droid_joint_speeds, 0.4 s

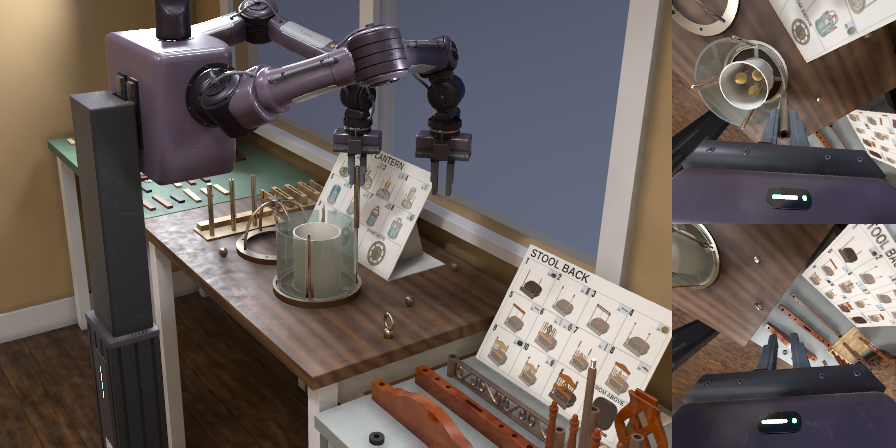R joints 128 52 -132 97 -77 21 86, 500 -334 367, 0 0 -100, 68 -74 0, 18. L joints 105 4 -110 81 -73 17 36, 491 -30 300, 0 0 -100, 74 -67 0, 13. Torso joints 928. Base. Camera -613 -1644 990, 50 78 -38, 84 -54 0

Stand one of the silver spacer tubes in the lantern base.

[0.00, 0.00, 0.00, -0.01, 0.00, 0.00, 0.00, 0.84, -0.19, -0.05, -0.12, -0.08, 0.16, -0.14, -0.01, 1.00, -0.001, 0.000, 0.000, 0.000]
